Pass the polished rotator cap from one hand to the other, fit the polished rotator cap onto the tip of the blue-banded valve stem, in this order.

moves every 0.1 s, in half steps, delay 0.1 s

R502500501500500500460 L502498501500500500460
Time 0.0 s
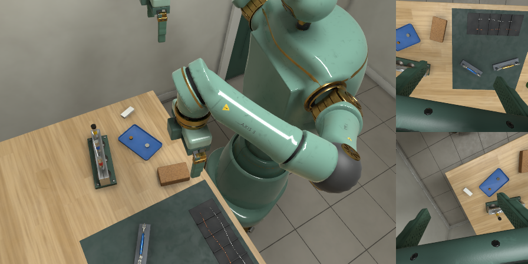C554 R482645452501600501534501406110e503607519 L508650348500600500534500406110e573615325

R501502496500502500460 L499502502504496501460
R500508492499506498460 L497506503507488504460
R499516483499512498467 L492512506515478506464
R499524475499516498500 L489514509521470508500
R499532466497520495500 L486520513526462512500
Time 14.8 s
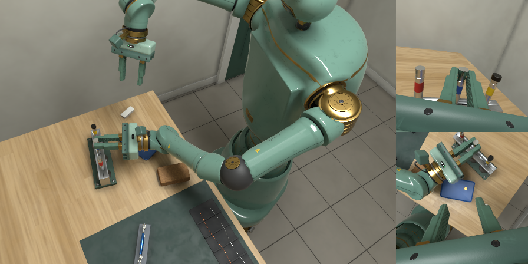C554 R466671420492594467403500524044e490636506 L440706386401500486486500599015e543674351

hold
L502502501502496492500
L502504501503492490500e491488508
L500504500499490504500
L500504500495490517500
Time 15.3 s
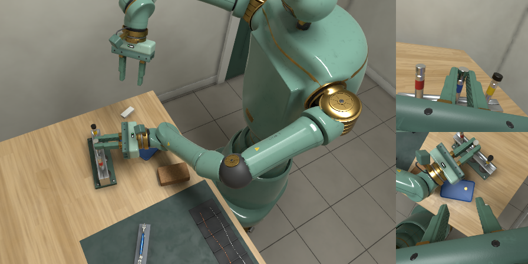C554 R467671420492594467403500524044e490636506 L440707386402502481481500598015e542674353

L500504500497492510500
L502504501502496494500
hold
L502504501501500496500
hold
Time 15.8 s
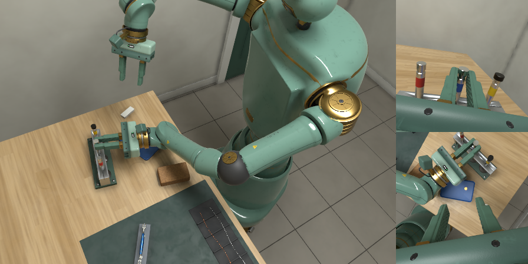C554 R467671420492594467403500524044e490636506 L440707386403500477477500597015e542675355

hold
L502504501501500498525
hold
hold
L500498500
L510496503
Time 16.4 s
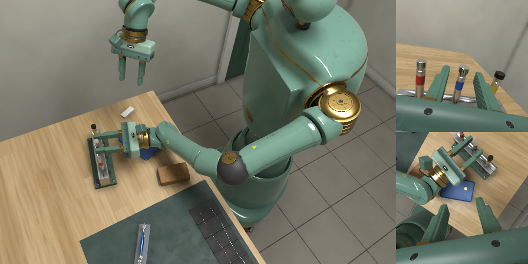C554 R466671420492594467403500524044e490636506 L440708386403501477477500597040e542675355

L526496505
L543484510e507490475
L556466514e509478467
L558448515e510470465
L551436511e507464469
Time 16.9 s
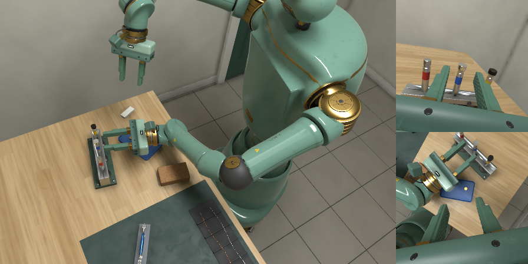C554 R466671420492594467403500524044e490636506 L450703388403501477477500597040e544671348

L535436508e503466476
L521446506e501472484
L512464503e500480492
L506482502
hold
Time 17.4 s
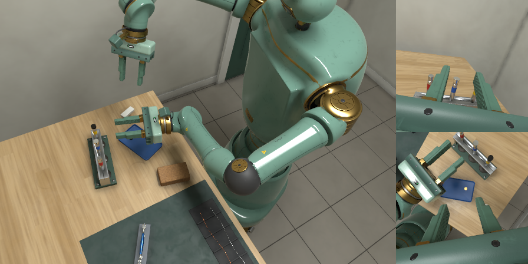C554 R466671420492594467403500524044e490636506 L457691390403501477477500597040e545665344

hold
hold
hold
hold
hold
